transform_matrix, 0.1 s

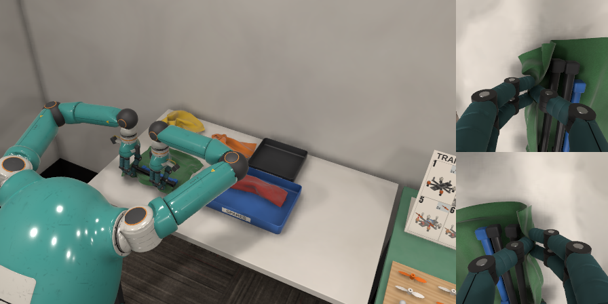R 426 -90 45, -4 0 -100, -99 15 4, 0, tips 0 -7 146, 12 4 147, -12 4 147. L 439 48 42, -4 0 -100, 99 -11 -4, 0, tips 0 6 145, 12 -5 146, -12 -5 146. Base. Camera -546 -745 1163, 71 29 -64, 42 -91 5
right matrix: -0.155 -0.987 -0.040 0.426 -0.988 0.155 -0.003 -0.090 0.009 0.039 -0.999 0.045; gripper: 0.000; thumb: 0.000 -0.007 0.146; index: 0.012 0.004 0.147; middle: -0.012 0.004 0.147
left matrix: 0.111 0.993 -0.043 0.439 0.994 -0.111 0.003 0.048 -0.002 -0.043 -0.999 0.042; gripper: 0.000; thumb: 0.000 0.006 0.145; index: 0.012 -0.005 0.146; middle: -0.012 -0.005 0.146
base: 0.000 0.000 0.000

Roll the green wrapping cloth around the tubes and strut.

right matrix: -0.128 -0.988 -0.083 0.435 -0.992 0.129 -0.009 -0.089 0.019 0.081 -0.997 0.052; thumb: 0.000 0.020 0.129; index: 0.012 -0.017 0.135; middle: -0.012 -0.016 0.135
left matrix: 0.102 0.991 -0.086 0.446 0.995 -0.103 -0.001 0.047 -0.010 -0.085 -0.996 0.049; thumb: 0.000 -0.020 0.129; index: 0.012 0.015 0.136; middle: -0.012 0.015 0.136
